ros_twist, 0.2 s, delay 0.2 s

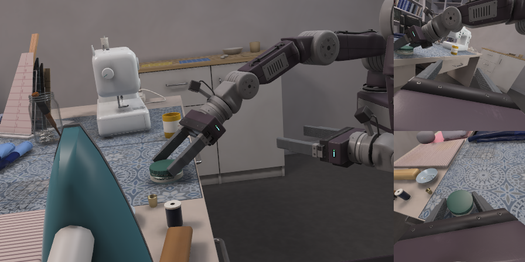R 741 124 35, 76 34 -55, 42 -91 0, 72. L 433 95 54, 60 -80 0, -80 -60 1, 96. Camera 710 959 333, -5 -96 -26, -99 8 -10

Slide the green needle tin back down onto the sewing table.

right_twist: {linear: {x: -0.004, y: -0.001, z: 0.008}, angular: {x: 0.00, y: 0.00, z: 0.00}}
right_gripper: {position: 0.096}
left_twist: {linear: {x: 0.000, y: 0.000, z: 0.000}, angular: {x: 0.00, y: 0.00, z: 0.00}}
left_gripper: {position: 0.096}
